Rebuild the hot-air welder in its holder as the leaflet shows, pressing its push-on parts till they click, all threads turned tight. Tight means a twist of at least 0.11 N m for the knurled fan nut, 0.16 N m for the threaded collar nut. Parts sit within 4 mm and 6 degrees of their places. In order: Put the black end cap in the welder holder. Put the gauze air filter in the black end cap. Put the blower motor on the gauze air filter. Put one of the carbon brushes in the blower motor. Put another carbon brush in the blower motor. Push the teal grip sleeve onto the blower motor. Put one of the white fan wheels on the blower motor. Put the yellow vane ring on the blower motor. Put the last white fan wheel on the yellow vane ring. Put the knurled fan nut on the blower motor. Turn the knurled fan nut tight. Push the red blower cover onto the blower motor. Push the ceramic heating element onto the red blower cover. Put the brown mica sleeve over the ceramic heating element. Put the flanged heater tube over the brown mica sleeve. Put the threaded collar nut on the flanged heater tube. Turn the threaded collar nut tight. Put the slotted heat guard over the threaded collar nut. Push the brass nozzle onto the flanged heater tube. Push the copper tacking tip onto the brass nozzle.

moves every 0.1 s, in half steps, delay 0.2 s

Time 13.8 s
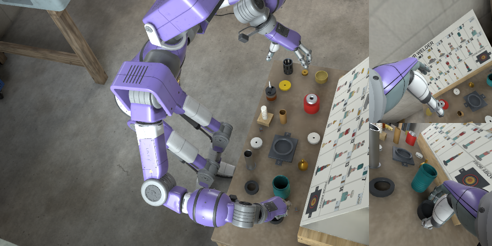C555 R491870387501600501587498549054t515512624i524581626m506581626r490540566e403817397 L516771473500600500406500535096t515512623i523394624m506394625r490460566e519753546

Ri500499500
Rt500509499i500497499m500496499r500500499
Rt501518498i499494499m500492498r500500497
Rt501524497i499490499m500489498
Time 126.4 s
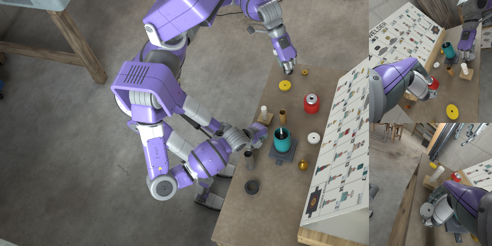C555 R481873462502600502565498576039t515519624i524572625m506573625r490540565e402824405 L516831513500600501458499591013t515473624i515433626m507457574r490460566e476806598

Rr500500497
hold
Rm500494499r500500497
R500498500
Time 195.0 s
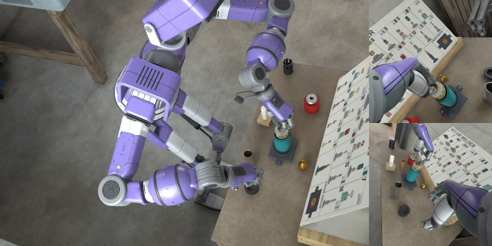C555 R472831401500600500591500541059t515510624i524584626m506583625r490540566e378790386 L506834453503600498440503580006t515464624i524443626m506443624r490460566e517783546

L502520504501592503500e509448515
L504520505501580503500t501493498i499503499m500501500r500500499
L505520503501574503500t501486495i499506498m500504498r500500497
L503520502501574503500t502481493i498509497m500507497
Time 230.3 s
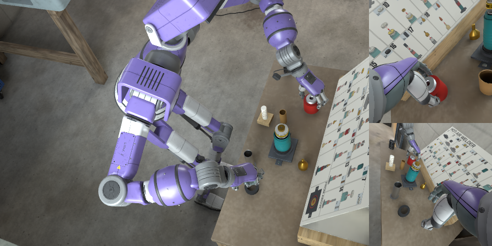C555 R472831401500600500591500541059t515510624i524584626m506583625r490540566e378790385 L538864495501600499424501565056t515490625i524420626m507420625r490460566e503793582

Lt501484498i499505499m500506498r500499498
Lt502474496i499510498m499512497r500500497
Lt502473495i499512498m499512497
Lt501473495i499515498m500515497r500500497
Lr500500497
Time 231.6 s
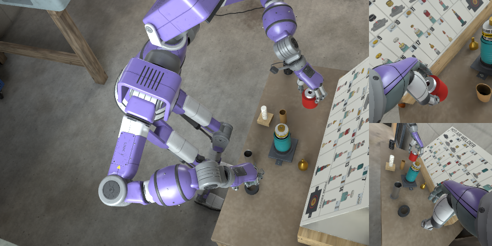C555 R472831401500600500591500541059t515510624i524584626m506583625r490540566e378790385 L535846491501600499424502565052t515488624i525421625m506421625r490459557e506786582

L447422428e539482432
L439430421e538488415
L439440421e533490405
L437446417e528490397
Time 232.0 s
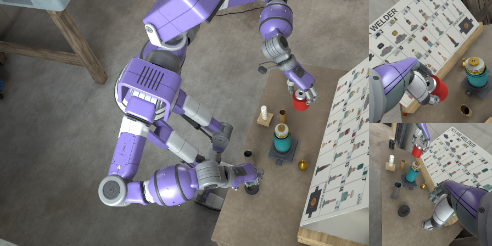C555 R472831401500600500591500541059t515510624i524584626m506583625r490540566e378790385 L524829476501600499424502565052t515488624i525421625m506421625r489458556e513783568

L437454417e521490390
L445470427e511494402
L455488440e503500418
L471506460e497506448
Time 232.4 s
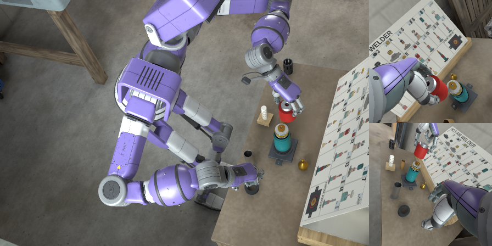C555 R472831401500600500591500541059t515510624i524584626m506583625r490540566e378789385 L510819458501600499424501565052t515488624i525421625m506421625r489458556e518781546

L484518480
L494516491
L498512499
L500506500
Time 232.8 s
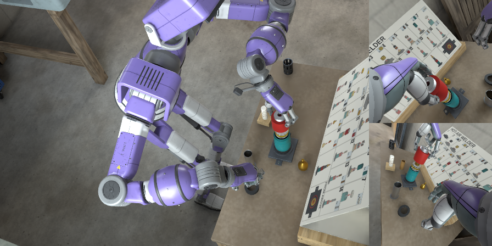C555 R472831401500600500591500541059t515510624i524584626m506583625r490540566e378789385 L506821452501600499424501565052t515488624i525421625m506421625r489458556e517783538

hold
hold
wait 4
L500516500
L500532500502498501500t503472495i497514498r500499499
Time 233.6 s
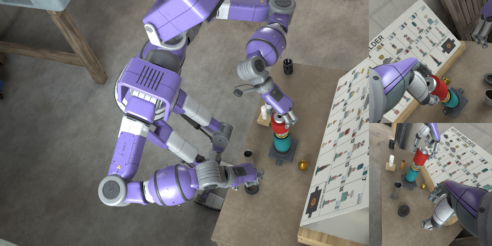C555 R472831401500600500591500541059t515510624i524584626m506583625r490540566e378789385 L506822452501600499424501566052t515488624i525421625m506421625r489458556e517783538

L501544503503498499500
L500546500503500499500
L500540500
L500526500
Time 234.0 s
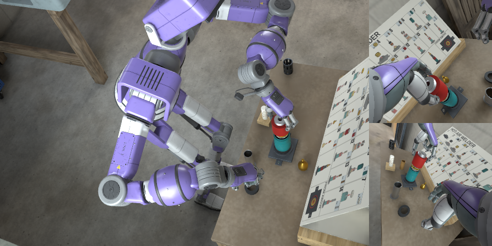C555 R472831401500600500591500541059t515510624i524584626m506583625r490540566e378789385 L506830453501600501424500565052t516488624i523421625m506421625r489457555e516788539

L502516501
L500512500e502500501
hold
hold
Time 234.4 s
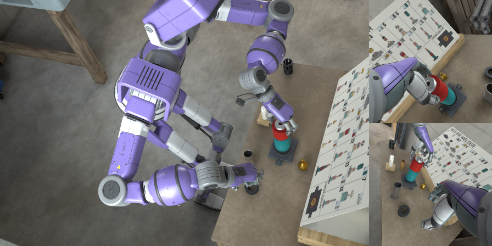C555 R472831401500600500591500541059t515510624i524584626m506583625r490540566e378790385 L506835453501600501424500565052t516488624i523421625m506421625r489457555e515790539

hold
L500506500t502460489i498520496m500519494r500500501
L500514500t503454486i498523495m500522493
L500516500t503453484i498525494m500524492
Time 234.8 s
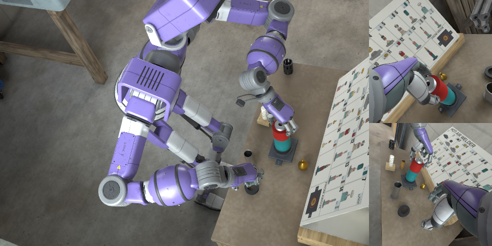C555 R472831401500600500591500541059t515510624i524584626m506583625r490540566e378790385 L506836453501600501424500565052t516488624i523421625m506421625r489457555e515790539

L499522502
L499526502
L499530502
L499530502
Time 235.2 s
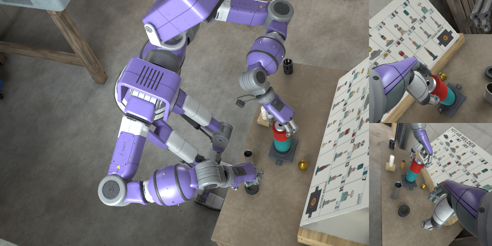C555 R472831401500600500591500541059t515510624i524584626m506583625r490540566e378790385 L506837452502600500424501565051t515488624i524422625m507422625r489457556e515791539

L499528502
L499522502
L498518503
hold
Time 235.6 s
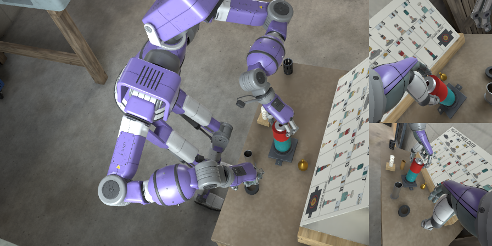C555 R472831401500600500591500541059t515510624i524584626m506583625r490540566e378790385 L506837452501600500424501565051t515489624i524423625m507422624r489457556e515791539

hold
hold
L499512502t502474496i499512499m499512498
L499506502t500501500i500501500m500501500
L499506502502500501500i500499500m500499500
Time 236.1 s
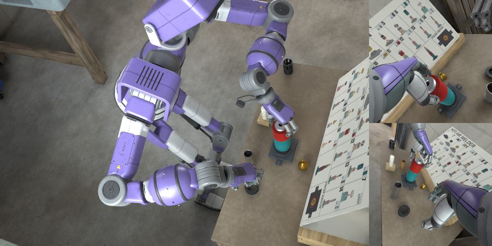C555 R472831401500600500591500541059t515510624i524584626m506583625r490540566e378790385 L506837452501600500424501565052t515489624i524422625m506422624r489457556e515791539

Lt500501500i500499500m501499500
Lt500501500i500498500m500498500
L497500501t500502500i500498500m500498500
L497486501t500506500i499491500m500491500r500502503
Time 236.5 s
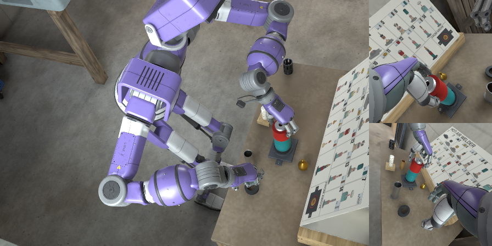C555 R472831401500600500591500541059t515510624i524584626m506583625r490540566e378790385 L506837453501600501424500565057t515492624i524420625m507420625r489457556e515791539

L499466502t500508500i499486500m500486500r500501505
L498444503500494500500t500505500i499490500m500489500r500501505e510470492
L497436508498484499500t500501500i500497500m500497500r501501506e510466488
L490444522498478499500i500502500
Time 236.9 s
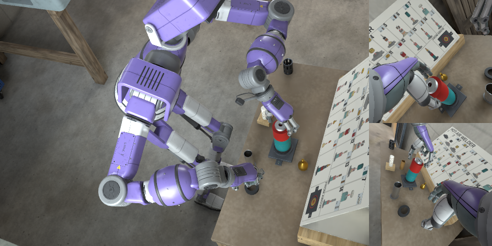C555 R472831401500600500591500541059t515510624i524584626m506583625r490540566e378790385 L506831453501600501423500564076t515499624i524407625m506407625r489458561e516788539

L483466541498474499500r500501504
L474506562498468499500
L467542577499466497500
L466568583499474497500
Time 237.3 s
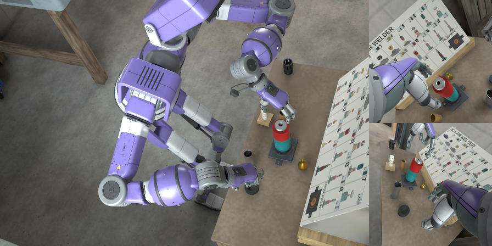C555 R472831401500600500591500541059t515510624i524584626m506583625r490540566e378790385 L502824462502600499412502547074t515498624i524409625m507409625r490460566e516786539

L466580585500486500500e479544562
L470576576502494501500e479532565
L472566565e479526558
L480548546e484518544
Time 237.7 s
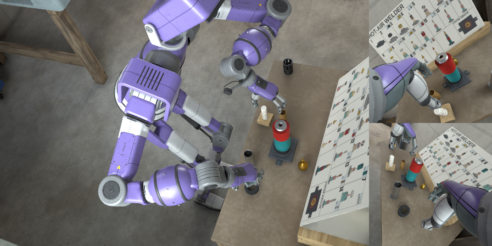C555 R472831401500600500591500541059t515510624i524584626m506583625r490540566e378790385 L495839479503600499406503535074t515498624i524409625m507409625r490460566e512796551

L488532530
L494518517
L496510509
hold
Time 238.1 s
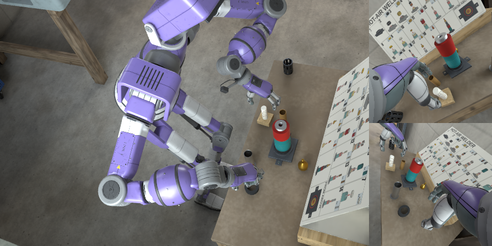C555 R472831401500600500591500541059t515510624i524584626m506583625r490540566e378789385 L492846486503600499406503535074t515498624i524409625m507409625r490460566e509799559

hold
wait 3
L500514500t500493500i500506500m500505500
L501528498
L503538499498500499500i500506500m500505500
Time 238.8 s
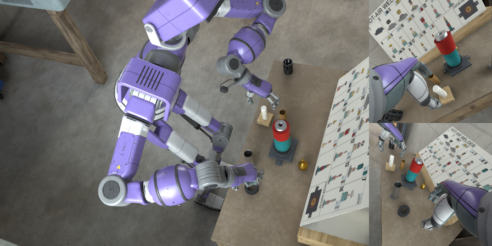C555 R472831401500600500591500541059t515510624i524584626m506583625r490540566e378789385 L492847487503600499406503535074t515498624i524409625m507409625r490460566e509799559

L502540501t500495500i500506500m500505500
L502532501t500495500i500506500m500505500
L500518500t500495500i500505500m500505500e501502498
Lt500495500i500505500m500505500
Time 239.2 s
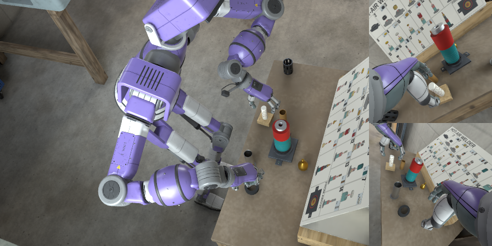C555 R472831401500600500591500541059t515510624i524584626m506583625r490540566e378789385 L492855487503600499406504535058t515490624i523418625m506416625r490460566e507802561

Li500505500m500505500
Lt500496500i500505500m500504500
Lt500496500i500505500m500504500
Lt500496500i500504500m500504500
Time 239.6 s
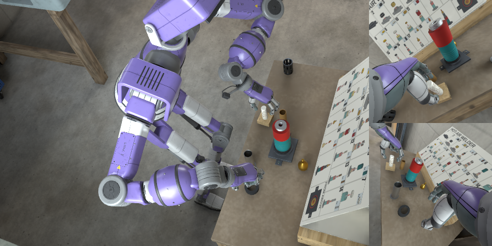C555 R472831401500600500591500541059t515510624i524584626m506583625r490540566e378790385 L492857487503600499406504535047t515484624i523424625m506422625r490460566e507802561

Lt500497500i500504500m500504500
Lt500496500i500504500m500504500
Li500504500m500504500
Lt500496500i500504500m500504500
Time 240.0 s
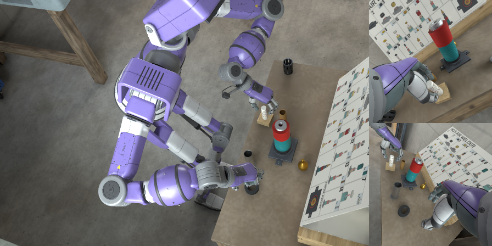C555 R472831401500600500591500541059t515510624i524584626m506583625r490540566e378790385 L492857487503600499406504535037t515480624i523429625m506427625r490460566e507802561

Lt500497500i500504500m500504500
Lt500496500i500504500m500504500
Li500504500m500504500
Lt500496500i500504500m500504500
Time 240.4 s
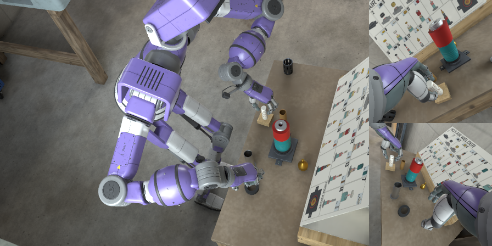C555 R472831401500600500591500541059t515510624i524584626m506583625r490540566e378790385 L492857487503600499406504535028t515476624i523434625m506432625r490460566e507802561

Lt500496500i500504500m500504500
Li500505500m500504500
Lt500496500i500505500m500504500
Lt500501500i500499500m500504500
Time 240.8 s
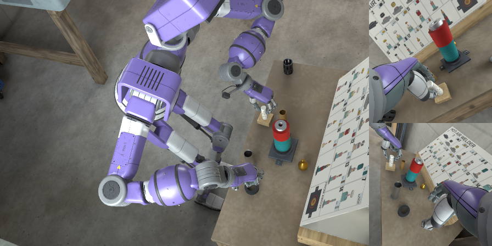C555 R472831401500600500591500541059t515510624i524584626m506583625r490540566e378790385 L492857487503600499406504535019t515472624i524439625m506436625r490460566e507802561

Lm500504500
Lt500499500i500501499m500499500
Lt500491498i499506499m500501499r500500499
Lt500487497i499508498m500502498r500500497
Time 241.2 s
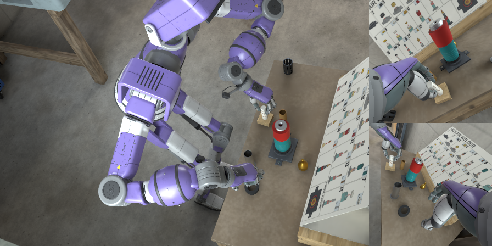C555 R472831401500600500591500541059t515510624i524584626m506583625r490540566e378790385 L492857487503600499406504535019t515473624i524439626m506440625r490460566e507802561

Lt500490498i499506499m500504499
Lt501489497i499507498m500505498r500500497
Lt502489497r500500497
hold
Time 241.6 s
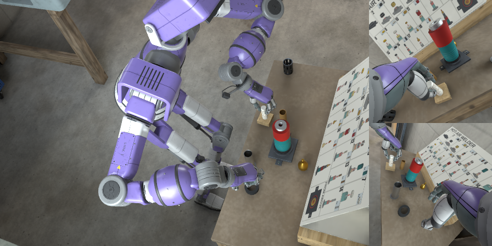C555 R472831401500600500591500541059t515510624i524584626m506583625r490540566e378790385 L492857487503600499406504535015t514470624i524440626m507439625r490460563e507802561

Lt502488497i499508497m499505498r500499497
Lr500499497
hold
Lt502487497r500499497
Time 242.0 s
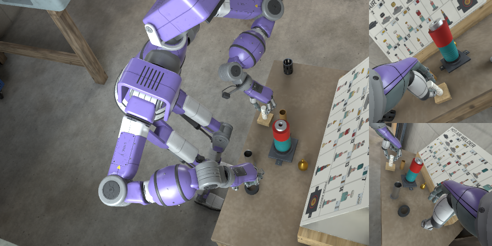C555 R472831401500600500591500541059t515510624i524584626m506583625r490540566e378790385 L492857487503600499406504535015t515470624i524441626m506440625r490459560e507802561

L501498498i498507498
L501482498r500499498
L501464498500502500500r500499499
L504444491500504500500
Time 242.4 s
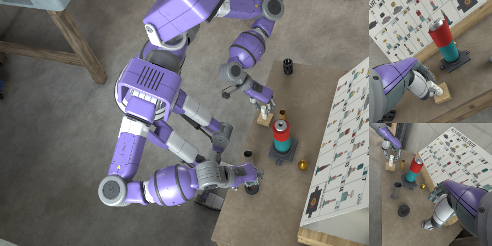C555 R472831401500600500591500541059t515510624i524584626m506583625r490540566e378790385 L492856487503600499406504535014t515470624i524441626m506440625r490458557e507802560

L508428477500508500500t502487496i498509497m500505498e522466476
L515414458500512500500t503485495i498510496m500506497e530454460
L523400441502518501500t503484495i498511496e533442452
L526396434502522501500e531438451
